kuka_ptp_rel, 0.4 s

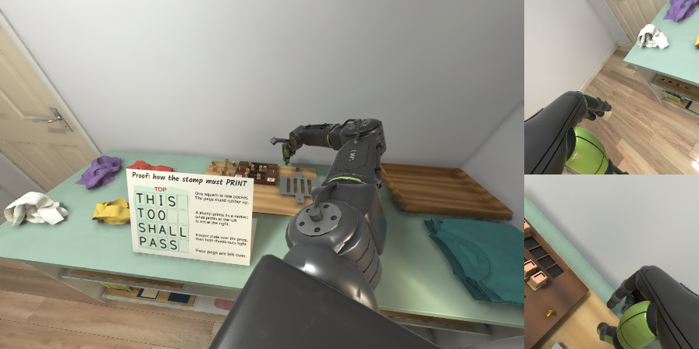R joints 57 94 -87 64 85 -32 33, 323 -778 86, -1 1 -100, 61 -80 -1, 11, tips 15 28 124, 15 66 126, 6 43 74, -10 40 66, -21 39 60. L joints 90 52 -56 101 69 -96 41, 525 267 374, 0 0 -100, -100 0 0, 96, tips 15 12 123, 21 -106 124, 4 -106 125, -13 -107 122, -28 -104 102. Torso joints 461. Base. Head -60 40. Camera 64 -76 619, 38 -66 -65, -87 -50 0

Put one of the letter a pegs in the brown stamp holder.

R: PTP_REL {A1 5.82, A2 1.36, A3 -11.95, A4 -11.02, A5 37.94, A6 3.03, A7 -44.83}
R: GRIP(11.4)
L: PTP_REL {A1 1.02, A2 -0.08, A3 -0.69, A4 -0.49, A5 0.50, A6 -0.01, A7 -0.08}
SET_torso({t1 -4.0})
